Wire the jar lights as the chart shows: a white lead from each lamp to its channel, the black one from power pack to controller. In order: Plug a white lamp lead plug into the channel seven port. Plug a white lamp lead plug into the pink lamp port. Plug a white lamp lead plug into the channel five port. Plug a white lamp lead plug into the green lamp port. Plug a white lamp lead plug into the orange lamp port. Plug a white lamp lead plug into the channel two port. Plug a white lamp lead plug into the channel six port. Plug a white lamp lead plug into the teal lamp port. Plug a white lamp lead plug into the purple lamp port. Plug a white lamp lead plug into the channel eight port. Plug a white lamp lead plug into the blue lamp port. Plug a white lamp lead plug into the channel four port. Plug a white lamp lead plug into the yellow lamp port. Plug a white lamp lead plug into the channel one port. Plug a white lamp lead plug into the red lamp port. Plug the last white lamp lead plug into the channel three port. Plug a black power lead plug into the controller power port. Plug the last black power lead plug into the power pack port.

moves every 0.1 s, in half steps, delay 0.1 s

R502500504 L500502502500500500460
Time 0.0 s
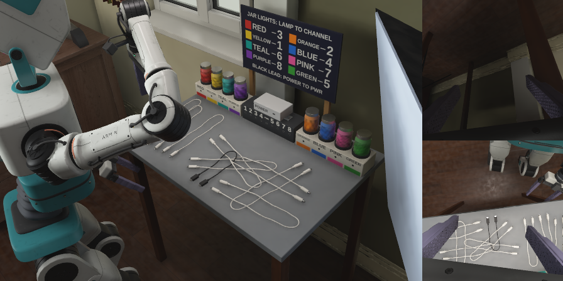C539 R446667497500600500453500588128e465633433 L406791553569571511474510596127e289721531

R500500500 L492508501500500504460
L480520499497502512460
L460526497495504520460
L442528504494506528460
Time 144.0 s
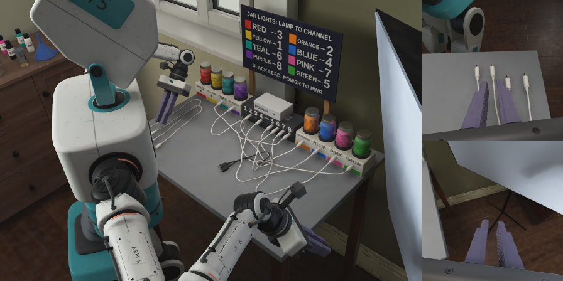C539 R549717407562576517527500404017e466660332 L429743580457571444421500561017e394663597

L480520474
L469530462500502500500
L463538455
L465542457500502498500
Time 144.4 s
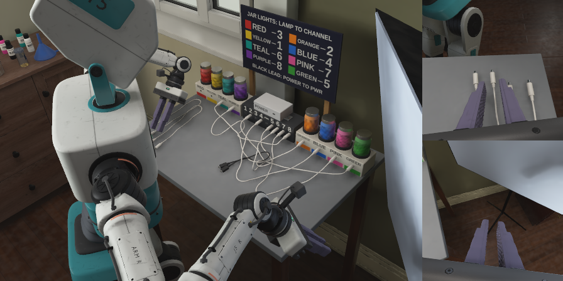C539 R549717407562576517527500404017e466660332 L423749573456571445421500562026e390663596

L476536470
L487524483500502500500
L494514494
L500508500
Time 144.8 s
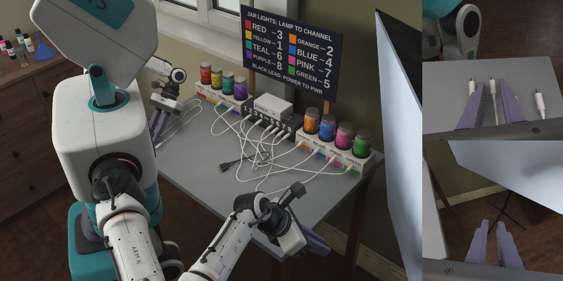C539 R549717407562576517527500404017e466660332 L420755568455571445422500563026e390663596

hold
hold
L500502500500500498474
hold
hold
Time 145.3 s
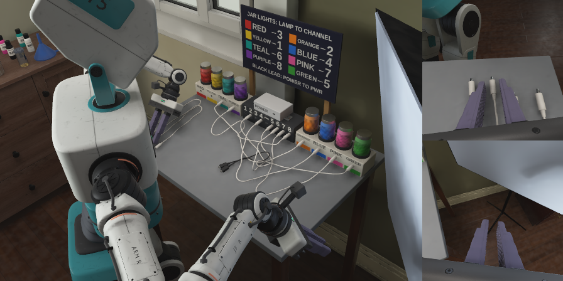C539 R549717407562576517527500404017e466660332 L420755568455571445422500563026e390663596

hold
hold
hold
L502502500
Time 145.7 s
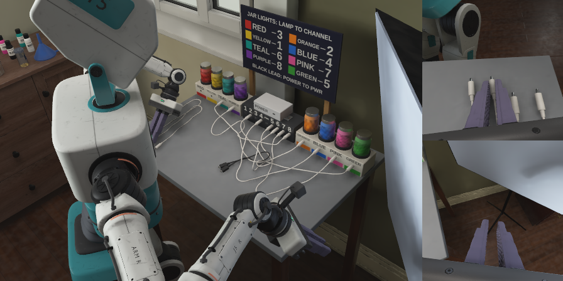C539 R549717407562576517527500404017e466660332 L420755568456571445422500563011e389663596

hold
L502498500
L502490500
L500472500
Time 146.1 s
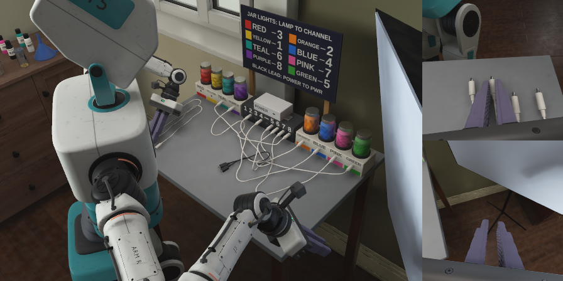C539 R549717407562576517527500404017e466660332 L420755568456571445422500563011e389663596

L500452500
L504446506498506494500
L509454513497514484500
L518462523496530468500
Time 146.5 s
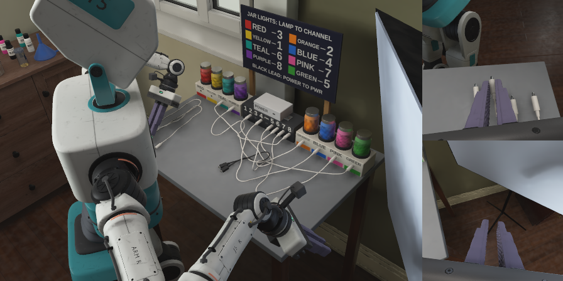C539 R549717407562576517527500404017e466660332 L421744570458574447426506567011e382662594

L529464536496548452500
L537464547498562442500
L542464553501570438500e461508483
L544466555505576438500e469512486
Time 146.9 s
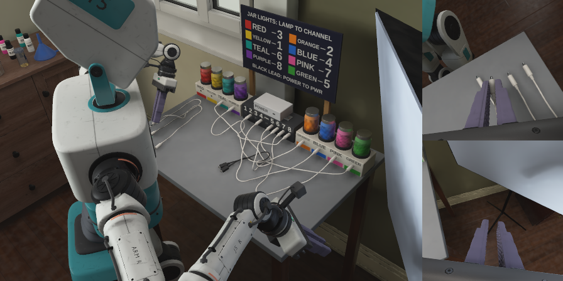C539 R549717407562576517527500404017e466660332 L429736580472588462470529591011e375662591

L546470556510580443500e471510486
L548476556516582449500e481508491
L550482556521584453500e485508491
L552486556525586458500e483506491
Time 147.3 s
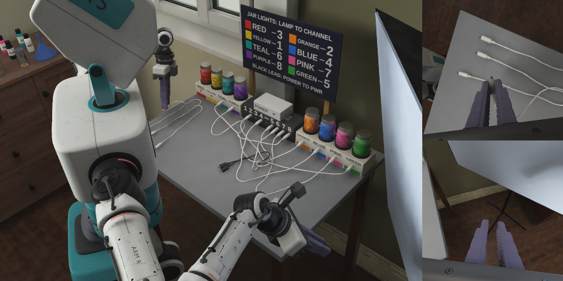C539 R549717407562576517527500404017e466660332 L439730592493599484539517590011e370664589

L554490556531588462500e483506491
L554496554537588467500e481508489
L554502554540586473500e479510488
L554508552546584479500
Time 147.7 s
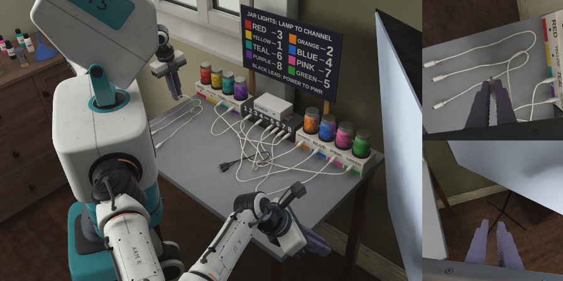C539 R549717407562576517527500404017e466660332 L451729605515599508588483545011e366666587

L554514552551584484500
L554516550555582488500
L553522548559580492500
L551526546562576499500e502496500
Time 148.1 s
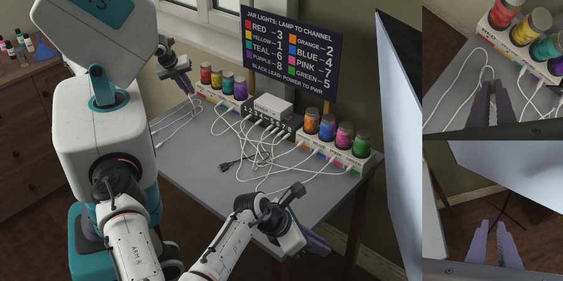C539 R549717407562576517527500404017e466660332 L463733616536588531593471475011e365664586

L549530544564568503500e508500505
L542536535558556504500
L530544524544540505500
L519548513528524504500
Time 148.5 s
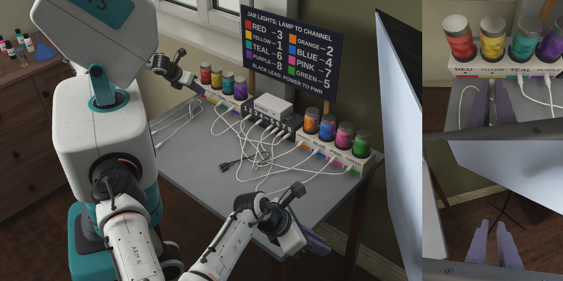C539 R549717407562576517527500404017e466660332 L472740624549573547573495431011e369664588

L509548509514510501500
L506538506504504500500
L506522506
L504508504
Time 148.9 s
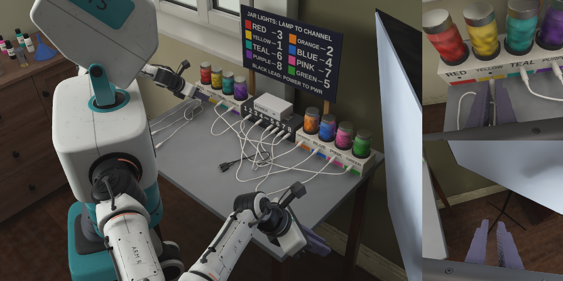C539 R549717407562576517527500404017e466660332 L474748626552570549569500427011e374664591

L502502502
L502500502
hold
hold
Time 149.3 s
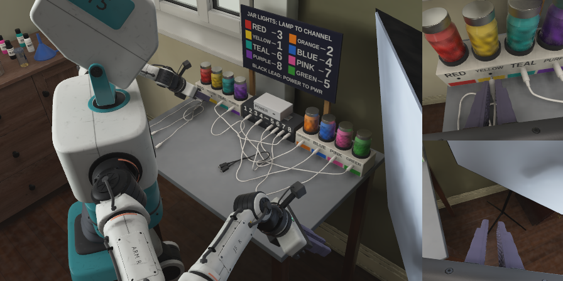C539 R549717407562576517527500404017e466660332 L474748626552570549569500427011e374664591

hold
L500500502
L502500504
L504500504
L502500504
L504500504
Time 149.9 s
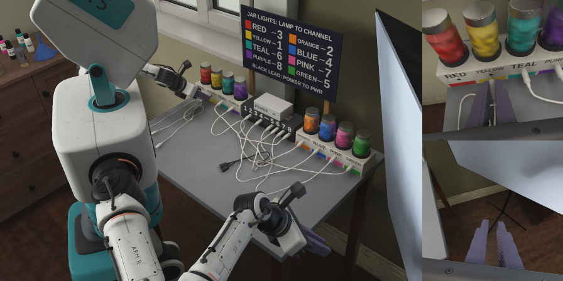C539 R549717407562576517527500404017e466660332 L475748627551571549569500427011e375664591

L506500506
L509496509
L513494513502502500500
L517492517504502498500
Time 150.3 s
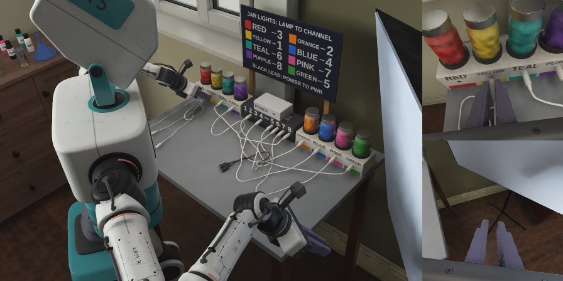C539 R549717407562576517527500404017e466660332 L476748628551571548569500427011e376664592

L519490519504500496500
L519490519
L517490517
hold
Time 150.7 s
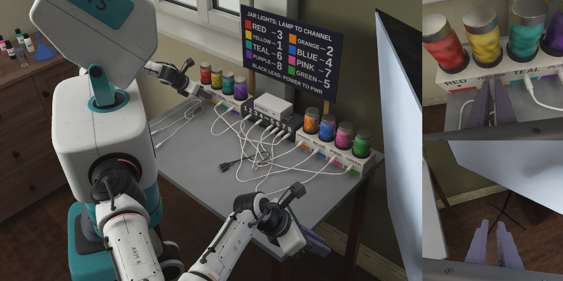C539 R548717407562576517527500404017e466660332 L477748629551571548568500427011e377663592

L513490515
L509494509
L504498504502500496500
L500500500500500498500
